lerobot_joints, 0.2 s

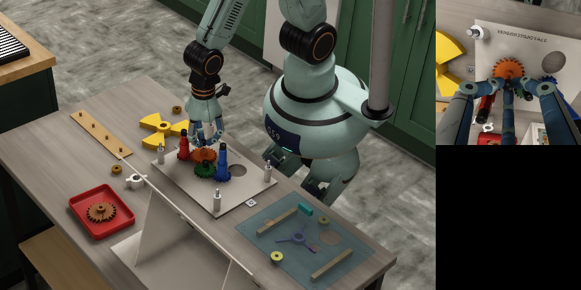R joints 0 7 130 0 32 -70, 327 -4 61, -1 0 -100, 34 94 0, 12, tips 0 -15 145, 12 7 145, -12 7 145. Torso joints 165. Base. Camera 1171 1030 1115, -51 -59 -63, -77 64 2
{"j1.pos": 0.5, "j2.pos": 7.1, "j3.pos": 130.2, "j4.pos": -0.1, "j5.pos": 32.0, "j6.pos": -70.4, "grip.pos": 9, "thumb_x.pos": 0.0, "thumb_y.pos": -15.2, "thumb_z.pos": 145.4, "index_x.pos": 11.8, "index_y.pos": 7.0, "index_z.pos": 144.8, "middle_x.pos": -11.8, "middle_y.pos": 6.9, "middle_z.pos": 144.6, "t1.pos": 165.2, "forward.pos": 0.0, "left.pos": 0.0, "turn_left.pos": 0.0}

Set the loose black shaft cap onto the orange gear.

{"j1.pos": 0.3, "j2.pos": 7.4, "j3.pos": 130.4, "j4.pos": -0.3, "j5.pos": 31.5, "j6.pos": -70.1, "grip.pos": 0, "thumb_x.pos": 0.0, "thumb_y.pos": -9.4, "thumb_z.pos": 142.8, "index_x.pos": 4.9, "index_y.pos": 3.0, "index_z.pos": 141.4, "middle_x.pos": -4.3, "middle_y.pos": 2.4, "middle_z.pos": 140.8, "t1.pos": 165.2, "forward.pos": -0.1, "left.pos": -0.1, "turn_left.pos": 0.0}
